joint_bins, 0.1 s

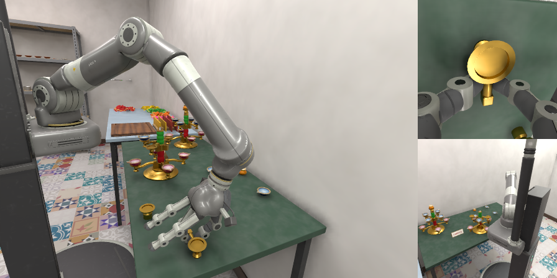R joints 58 59 -12 78 -17 73 107, 264 -532 36, -24 22 -95, -93 23 29, 8, tips 0 -17 177, 30 123 158, 0 15 179, -30 124 157. Torso joints 734. Base. Camera -24 -896 455, 64 71 -28, 75 -66 5

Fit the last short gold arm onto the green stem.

128 128 128 128 128 128 128 0 128 135 124 128 125 130 128 119 121 128 127 129 128 128 128 128
